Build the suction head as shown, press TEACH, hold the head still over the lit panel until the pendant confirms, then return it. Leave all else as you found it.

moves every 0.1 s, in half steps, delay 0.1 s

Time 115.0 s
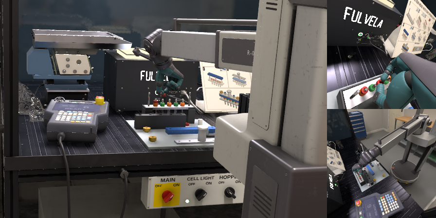C514 R505607719492600506557500582000t518536605i519558604m507533570r492529564l483531557e508554670

hold
hold
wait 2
R500502500
R498504500t499505497i502492495
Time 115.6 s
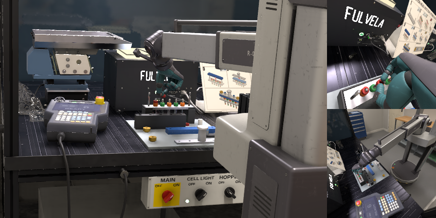C514 R505607719491599506557500582000t518536605i519558604m507533570r492529564l483531557e509555670

R498506500
R500506502
R502508502
R502508500
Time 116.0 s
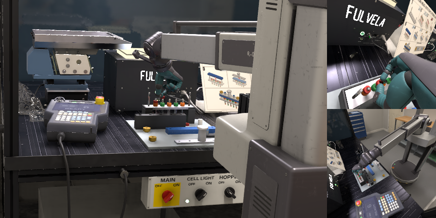C514 R505609719491599506557500582000t518536605i520558604m507533570r492529564l483531557e508556670

R502508500
R502508500
R502508500
R502508500
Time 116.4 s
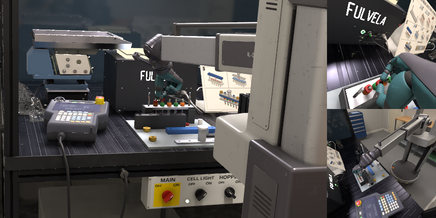C514 R505611719491599506557500582000t518536605i520558604m507533570r492529564l483531557e508557670

R502508502
R502506502
R502504500
hold
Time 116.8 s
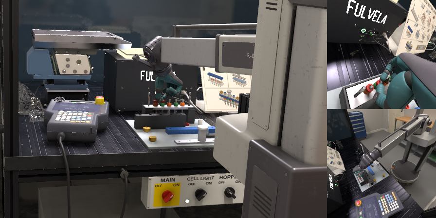C514 R505612719491599506557500582000t518536605i520558604m507533570r492529564l483531557e508559670

hold
hold
Rt499503498i500495497
Rt500501500i500499500r500500499
Rt500499500i500501500r500500499
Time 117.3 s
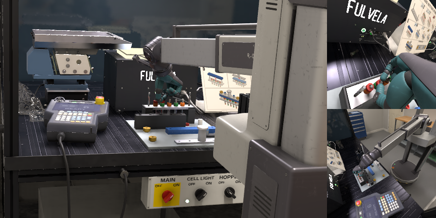C514 R505612719491599506557500582000t518536605i520558604m507533570r492529564l483531557e508559670

Rr499500500
Rt500498500i500502500r499500500
Rt500496501i499505501m500501507r500501506l500500502
Rt500493499i498508501m500502509r500501507l500500509
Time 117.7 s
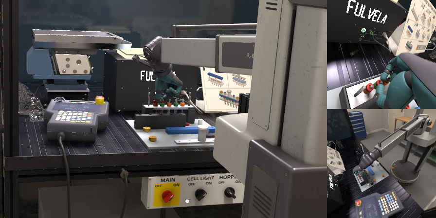C514 R505612719491599506557500582000t518535605i520559604m507533570r492529565l483531557e508559670

Rt500494500i498507501m500502509r500501504l500500506
Rt500497499m499503508r499502508l500501509
Rm500501503
Rm500501503r500500504l500501506
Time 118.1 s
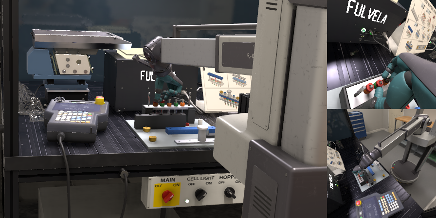C514 R505612719491599506557500582008t518528605i518567605m507535580r492530572l482531564e508559670

Rm500501503r500500502
Rr500500501l500501502
Rl500501502
Rm500500502
R504488501
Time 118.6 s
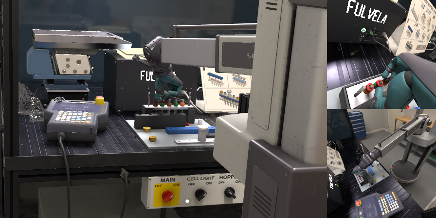C514 R505612719491599506557500582008t518528604i518567605m507536584r491531578l482532570e508559670

R506468499m500500502
R515458495496504497500
R531468488491512492500
R544492482486520489500
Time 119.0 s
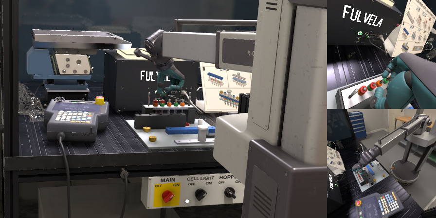C514 R507606718493600505558500581008t518528604i518567605m507536586r491531578l482532570e509554669

R553512478484526487500
R558524477483528484500
R560530475481528484500
R562532473481526484500
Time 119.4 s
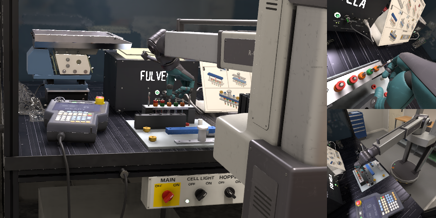C514 R519609713502600494572503569008t518528604i518567605m507536586r491531578l482532570e511554672

R562532473483526484500
R562530475483528484500
R559530477483526484500
R551528479484522487500
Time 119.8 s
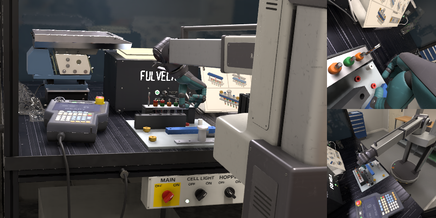C514 R532615707510598481585502553008t518528604i518567605m507536586r491531578l482532570e515560676

R538520485488518489500
R524512492491510494500
R511506496496504497500
hold
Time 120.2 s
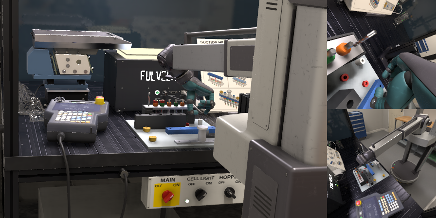C514 R539619704513595472590500544008t518528604i518567605m507536586r491531578l482532570e518565680

hold
hold
R502520502
R504540503
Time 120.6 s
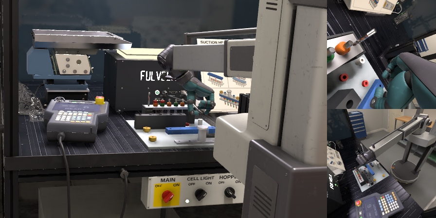C514 R539619704514595472590500544008t518528604i518567605m507536586r491531578l482532570e518566680

R504546503
R502540502
R502532502
R502522500
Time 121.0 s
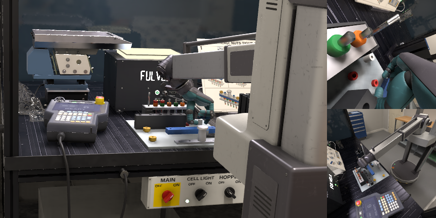C514 R539628704514595472590500544008t518528604i518567605m507536586r491531578l482532570e518573680

R502510500
hold
hold
Rt500504499i501496499
Rt500505500i501495499
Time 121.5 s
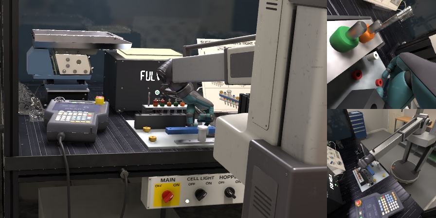C514 R539630704514595472590500544008t518528604i518567605m507536586r491531578l482532570e518576680

Ri501495499
Rt500503500i500495499
Ri500495499
Rt500502500i501495499
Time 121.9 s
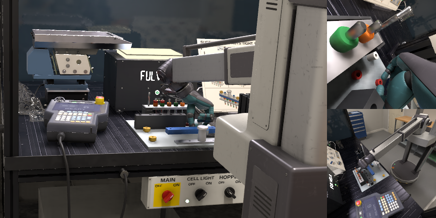C514 R539630704514595472590500544000t518533604i519561604m507536586r491531579l482532570e518576680

Rt500502500i501496499
Rt500503500i501496499
Rt500501499i500499499r500500499
Rt500503497i500497498m500499497r500499496l501500498
Rt500504497i500496497m500498496l501499496
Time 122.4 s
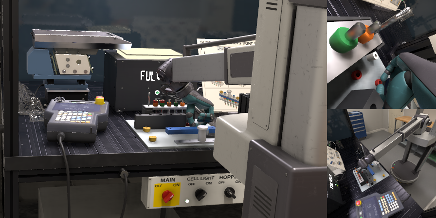C514 R539630704514595472590500544000t518535605i519557604m507536586r491531578l482532570e518576680

Rt500506497i501494497m500498496r500499496l502499496
Rm500498496r500499496l502499496
Ri501493496m500498496r500499496l501500496
Rm500499496r500499496l501499496
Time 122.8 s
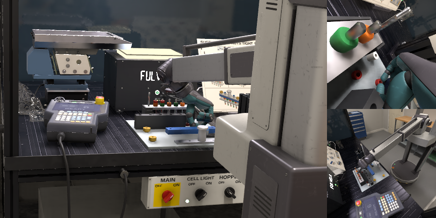C514 R539630704514595472590500544000t518536604i519557604m507534582r491530575l483531565e518576680

R502488502m500499496r500499496l501499496
R500462502m500499496r500499496l501500496
R495442507500496500500m500499496r500499496
R485434513500488500500m500499496r500499496
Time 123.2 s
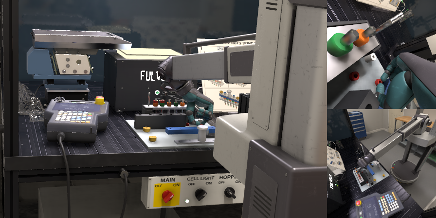C514 R539627704514595472590500544000t518536605i519557604m507533577r492529570l484530560e518572680

R480440519500480500500m500499496r500500496l500500498
R478454520498470500500
R477464524500464500500i502492496m500500497r500500497
R473470525500462502500
